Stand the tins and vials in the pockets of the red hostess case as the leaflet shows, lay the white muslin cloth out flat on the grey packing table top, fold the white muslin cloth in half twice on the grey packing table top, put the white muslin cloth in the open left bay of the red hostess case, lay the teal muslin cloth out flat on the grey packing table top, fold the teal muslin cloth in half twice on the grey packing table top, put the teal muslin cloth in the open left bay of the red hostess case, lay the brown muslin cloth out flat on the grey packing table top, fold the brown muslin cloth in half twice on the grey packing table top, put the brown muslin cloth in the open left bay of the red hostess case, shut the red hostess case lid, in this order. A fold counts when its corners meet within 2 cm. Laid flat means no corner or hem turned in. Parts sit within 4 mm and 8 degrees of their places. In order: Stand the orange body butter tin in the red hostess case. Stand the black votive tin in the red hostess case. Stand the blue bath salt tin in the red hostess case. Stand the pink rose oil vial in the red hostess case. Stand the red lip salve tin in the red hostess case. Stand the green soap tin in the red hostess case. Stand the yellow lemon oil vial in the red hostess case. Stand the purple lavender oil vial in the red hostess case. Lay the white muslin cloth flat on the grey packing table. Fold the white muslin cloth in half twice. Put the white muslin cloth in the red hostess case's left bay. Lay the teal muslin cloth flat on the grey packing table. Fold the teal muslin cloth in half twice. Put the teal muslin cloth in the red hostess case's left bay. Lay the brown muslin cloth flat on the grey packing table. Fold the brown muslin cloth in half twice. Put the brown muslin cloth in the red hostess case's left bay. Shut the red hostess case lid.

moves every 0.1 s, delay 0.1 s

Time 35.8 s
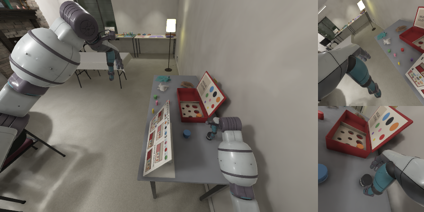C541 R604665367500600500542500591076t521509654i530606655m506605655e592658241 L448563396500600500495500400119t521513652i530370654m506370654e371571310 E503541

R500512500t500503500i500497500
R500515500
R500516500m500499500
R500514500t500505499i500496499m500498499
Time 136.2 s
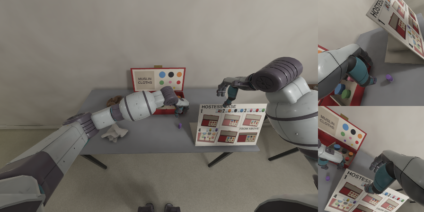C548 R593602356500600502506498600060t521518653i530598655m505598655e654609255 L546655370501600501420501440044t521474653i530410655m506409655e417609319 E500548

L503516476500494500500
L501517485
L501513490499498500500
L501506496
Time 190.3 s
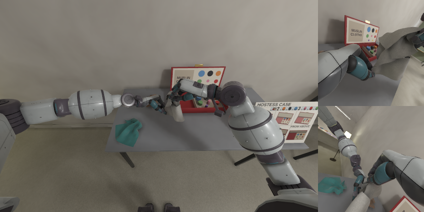C548 R525595353446579529430439537000t521549654i526568656m509556579e633631259 L517637364572557462453500412000t521454654i527437655m508446592e370575307 E500548

Lm500500496
Lm500500496
Lm500500496
Lm500500496
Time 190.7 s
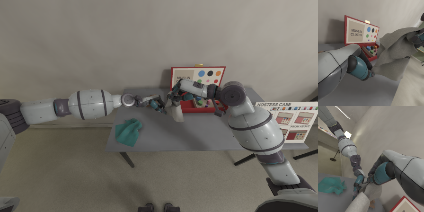C548 R525595353446579529430439537000t521549654i526568656m509556579e633631259 L517637364572557462453500412000t520453654i525438654m508446586e370575307 E500548

Lm501500496
Lm501500496
Lm500499497
Lm500499498
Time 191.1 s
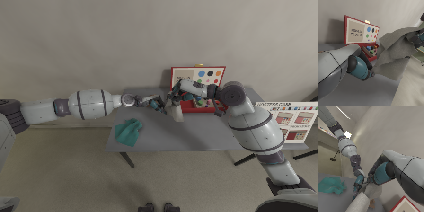C548 R525595353446579529430439537000t521549654i526568656m509556579e633631259 L517637364572557462453501412000t520453654i525438654m509446582e370575307 E500548

hold
Lm500499499
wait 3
R501502500 L498499500
R502504500t502520492i502480492m500499502 L497497500
R501505500t500495499i498506500m500499507 L496496500
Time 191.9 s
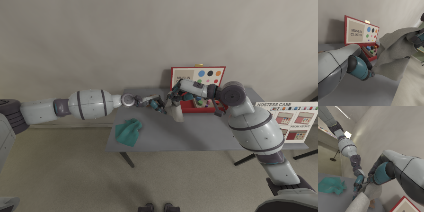C548 R525596353446579529430439537000t521549654i526568656m509556579e633631258 L517637364572557462453500412000t520453654i525438654m509444579e370575306 E500548

R500504500t500474500i497523499m500499513 L496496500
R500504500t502476500i497528498 L497497500
R500505500t500475500m500500507 L497496500e498495500
R500505500t500489499i499510499 L497496500
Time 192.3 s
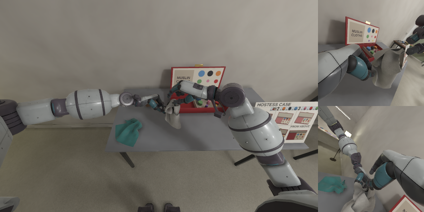C548 R525598353446579529430439537020t522530654i523586655m509554591e633632257 L515635364572557462453501412000t520453654i525438654m509444579e369574305 E500548

R500504500 L496496500
R500505500 L496497499
R500505500 L496497500
R500505500 L497497500
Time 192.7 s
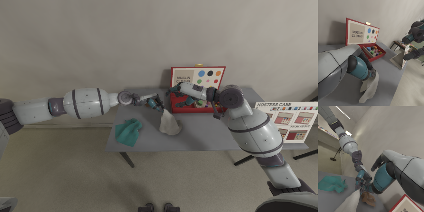C548 R525600353446579529430439537035t521520653i521596654m509554593e633632256 L514633364572557462453501412000t520453654i525438654m509444579e368573305 E500548

R500504500 L497497500
hold
R500501500
hold
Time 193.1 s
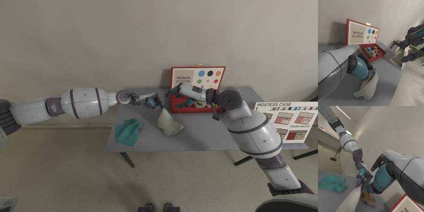C548 R525601353446579529430439537035t521520653i521596654m509554593e632633255 L512632364572557462453501412000t520453654i525438654m509444579e367572304 E500548

hold
L500499500
hold
hold
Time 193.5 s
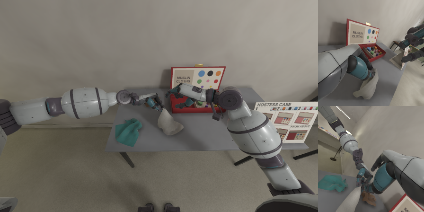C548 R525602353446579529430439537035t521520653i521596654m509554593e632633254 L513632364572557462453500412000t520453654i525438654m509444579e367572304 E500548

R502499499 L499499500501500501500
R505499497 L498497499502501502500
R509499495501501501500 L497493499505502502500
R511499493 L497490498507503503500
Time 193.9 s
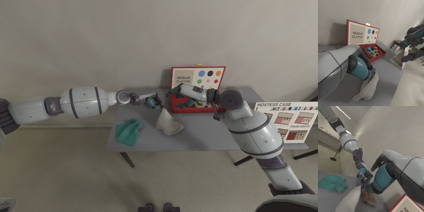C548 R526601352446579529430439537035t521520653i521596654m509554593e633632254 L512631364571559462452501412000t520453654i525438654m509444579e366571304 E500548

R514499491500501500500 L496487497508503504500
R517499491500502500500 L495485497510503505500
R518500491500502501500 L494485497511503506500e495474501
R518499491501502501500 L495483497511504505500e495474500
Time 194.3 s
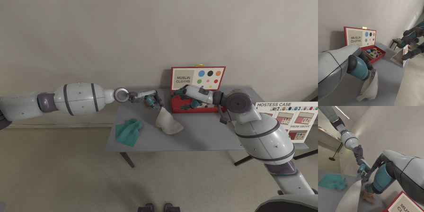C548 R532601349446578531432438539035t521520653i521596654m509554593e638630247 L510627363567567467448509415000t520453654i525438654m509444579e364564304 E500548

R519499492501502501500 L495482497511503505500e495475499
R519501494500502501500 L495483496510503505500e495477498
R519503497500503502500 L495483496510503505500e495479497
R519504499501503502500 L496480496511502505500e494483495
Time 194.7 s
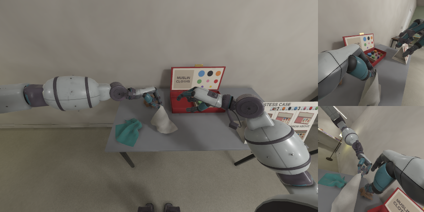C548 R540601346446577533434436540035t521520653i521596654m509554593e641629237 L507620362560576476444519420000t520452653i525438654m509444579e362554304 E500548

R517508500501503501500 L497481495511502505500e493490493
R515512501501503501500 L497481495511502505500e493495492
R513514502501502501500e493507483 L496479495511502504500e492497490
R511517503501502501500 L496480494511501504500e492500489
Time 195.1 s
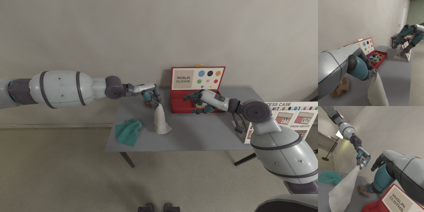C548 R548604346445575537438434542035t521520653i521596654m509554593e641629229 L505612361554583488439528425000t519452653i525438654m509444579e359549301 E500548

R509518503501502501500 L496480494512500503500e492503489
R508518504501502501500 L497479494512500503500
R507519504500502501500 L498480494512500503500
R507517505501502501500 L497478494512500502500
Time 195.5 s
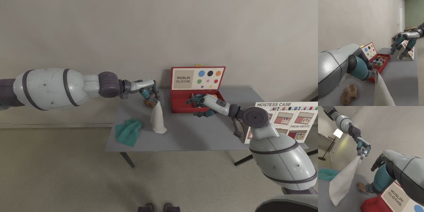C548 R552611347445574540440432543035t521520653i521596654m509554593e638633222 L504603359549587502437538432000t519452653i525438654m509444579e356550296 E500548

R506519505 L497479493511499502500
R504519505501501501500 L498479493512499502500
R503519506 L498478493512499502500
R503519506500501501500 L498479493512498501500
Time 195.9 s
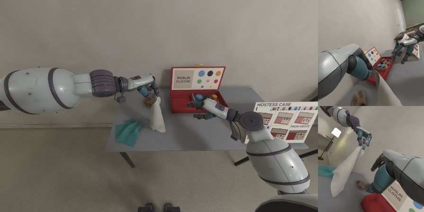C548 R555619350445572542442431543035t521520653i521596654m509554593e634636218 L503594357546587518436547439000t519452653i525438654m509444579e353552291 E500548

R503516506500502501500 L498481493511498501500
R502514505 L499484494509499501500
R501510504501501500500 L499488496506499500500
R501507503 L500492498504499500500
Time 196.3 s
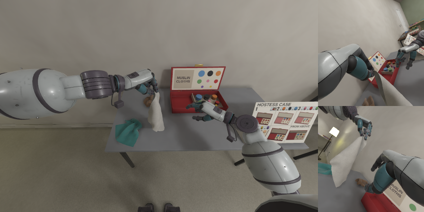C548 R556625352444571543444430544035t521520653i521596654m509554593e630638217 L502586355544584532437554445000t519452653i525438654m509444579e351553288 E500548

R500504501 L500496499
L500498499501500500500
hold
hold
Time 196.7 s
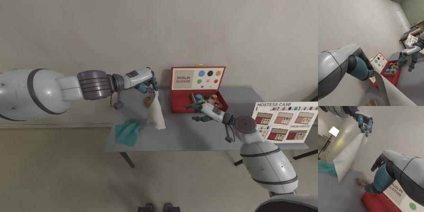C548 R556628353445571544444429544035t521520653i521596654m509554593e629639217 L501583354544582537437557447000t519452653i525438654m509444579e350554287 E500548

hold
hold
hold
hold
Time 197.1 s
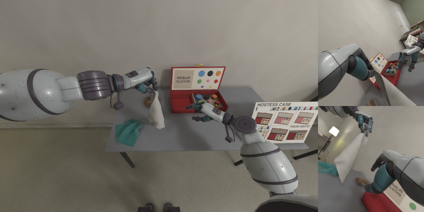C548 R556628353445571544444429544035t521520653i521596654m509554593e629639217 L501583354544582537437557447000t519452653i525438654m509444579e350554287 E500548

hold
hold
hold
hold
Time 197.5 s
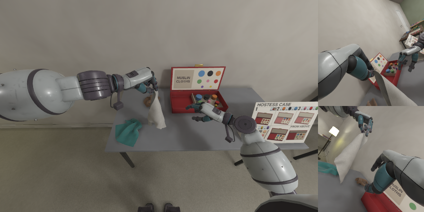C548 R556628353445571544444429544035t521520653i521596654m509554593e629639217 L501583354544582537437557447000t519452653i525438654m509444579e350554287 E500548

hold
hold
hold
hold
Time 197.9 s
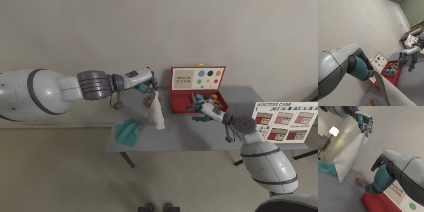C548 R556628353445571544444429544035t521520653i521596654m509554593e629639217 L501583354544582537437557447000t519452653i525438654m509444579e350554287 E500548

hold
hold
hold
hold
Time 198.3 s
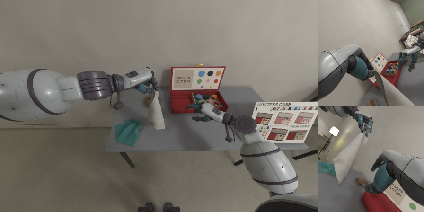C548 R556628353445571544444429544035t521520653i521596654m509554593e629639217 L501583354544582537437557447000t519452653i525438654m509444579e350554287 E500548

hold
hold
hold
hold
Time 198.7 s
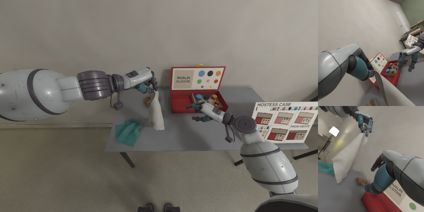C548 R556628353445571544444429544035t521520653i521596654m509554593e629639217 L501583354544582537437557447000t519452653i525438654m509444579e350554287 E500548

hold
hold
hold
hold
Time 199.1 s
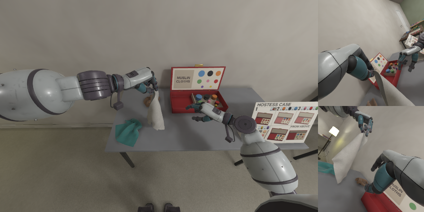C548 R556628353445571544444429544035t521520653i521596654m509554593e629639217 L501583354544582537437557447000t519452653i525438654m509444579e350554287 E500548

hold
hold
hold
hold
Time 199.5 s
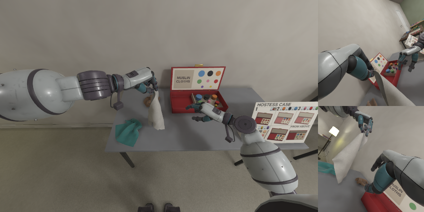C548 R556628353445571544444429544035t521520653i521596654m509554593e629639217 L501583354544582537437557447000t519452653i525438654m509444579e350554287 E500548

hold
hold
hold
hold
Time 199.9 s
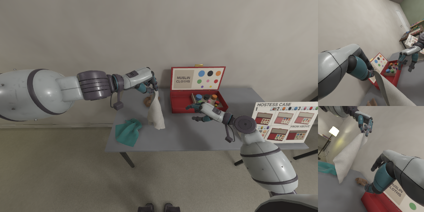C548 R556628353445571544444429544035t521520653i521596654m509554593e629639217 L501583354544582537437557447000t519452653i525438654m509444579e350554287 E500548

hold
hold
hold
hold
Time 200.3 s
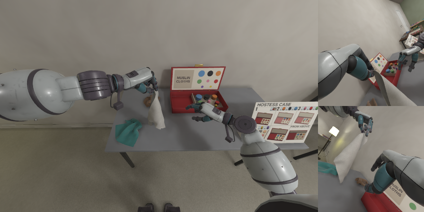C548 R556628353445571544444429544035t521520653i521596654m509554593e629639217 L501583354544582537437557447000t519452653i525438654m509444579e350554287 E500548

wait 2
R500500501 L500500501
R500500503 L500500502 B498500500
R500500504 L500500504 B496500500
R500500504 L500500504 B495500500
R500499505 L500500505 B494500500
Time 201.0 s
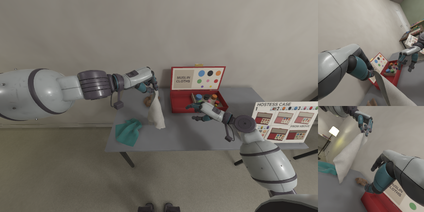C548 R556628354445571544444429544035t521520653i521596654m509554593e629639217 L501583355544582537437557447000t519452653i525438654m509444579e351554287 E500548

R500499507 L500500507 B493500500
R500500509 L500500510 B491500500
R500500510 L500499510e502495504 B490500500
R501500511 L500499510 B489500500
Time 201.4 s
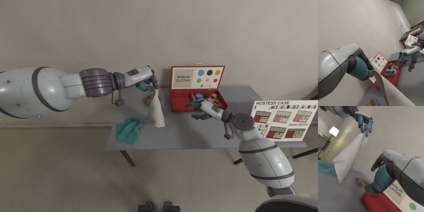C548 R556628357445571544444429544035t521520653i521596654m509554593e629640221 L502583358544582537437557447000t519452653i525438654m509444579e351554289 E500548

R501499511 L500499511 B488500500
R500500512 L500501513 B487500500
R499500514 L500500514 B486500500
R500500515 L500499515 B485500500
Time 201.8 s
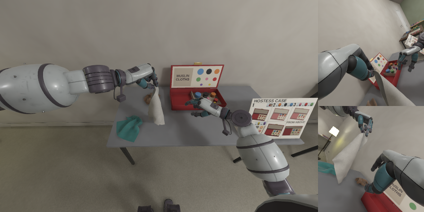C548 R556628362445571544444429544035t521520653i521596654m509554593e628640226 L502583363544582536437557447000t519452653i525438654m509444579e352553291 E500548

R500500515 L500499515 B484500500
R500499515 L499499516 B484500500
R500499516 L500500516501500500500 B484500500
R501500517 L500500516 B483500500
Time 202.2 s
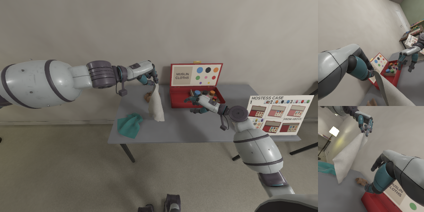C548 R556628369445571544444429544035t521520653i521596654m509554593e628640233 L502583370544582537437557447000t519452653i525438654m509444579e354552294 E500548

R500500517 L500501517 B483500500
R500500517 L500499517e505493507 B483500500
R500499517 L500499517 B483500500
R500499516 L500499516 B483500500
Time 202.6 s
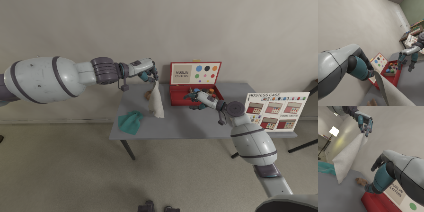C548 R556628376445571544444429544035t521520653i521596654m509554593e626641240 L502583377544582537437558448000t519452653i525438654m509444579e356550297 E500548

R500501515 L500501516 B484500500
R500500516 L500499516 B484500500
R500499516 L499500516 B484500500
R500500514 L499500515 B485500500
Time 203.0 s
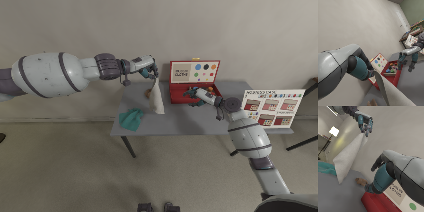C548 R556628383445571544444429544035t521520653i521596654m509554593e625640247 L502583384544582537437558448000t519452653i525438654m509444579e359548300 E500548

R500500513 L500499513 B486500500
R500500513 L500499513 B487500500
R500500513 L500500512 B488500500
R500500511 L500500511 B489500500
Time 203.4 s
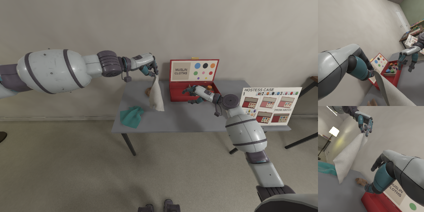C548 R556628389445571544444429544035t521520653i521596654m509554593e623640253 L502583390544582537437558448000t519452653i525438654m509444579e360547303 E500548

R500499510 L500501510 B490500500
R500500508 L500500508 B492500500
R500500507 L500500507 B493500500
R500500507 L500500506 B494500500
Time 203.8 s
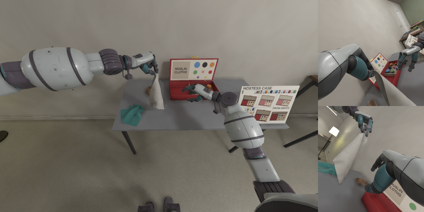C548 R556628393445571544444429544035t521520653i521596654m509554593e622640256 L502583394544582537437558448000t519452653i525438654m509444579e362546304 E500548

R500500505 L500500505 B495500500
R500500503 L500499504 B497500500
hold
hold
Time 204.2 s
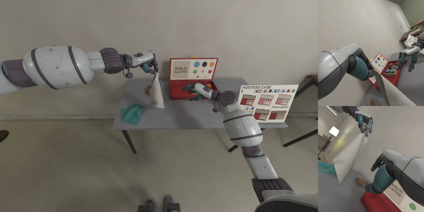C548 R556628396445571544444429544035t521520653i521596654m509554593e621639258 L502583397544582537437558448000t519452653i525438654m509444579e363545305 E500548

hold
hold
hold
hold
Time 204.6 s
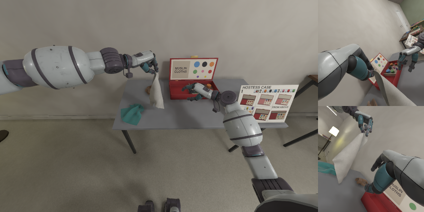C548 R556628396445571544444429544035t521520653i521596654m509554593e621639258 L502583397544582537437558448000t519452653i525438654m509444579e363545305 E500548

hold
hold
L500500500500498500500
L500500500500496500500
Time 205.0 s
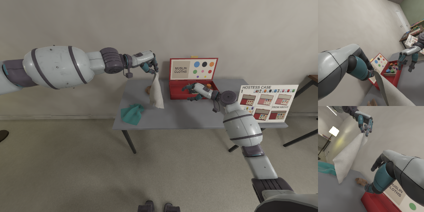C548 R556628396445571544444429544035t521520653i521596654m509554593e621639258 L502583397544582537437558448000t519452653i525438654m509444579e363545305 E500548

L499500501500493500500
L499500501500491500500
L500501501500489500500
L500500501500487500500
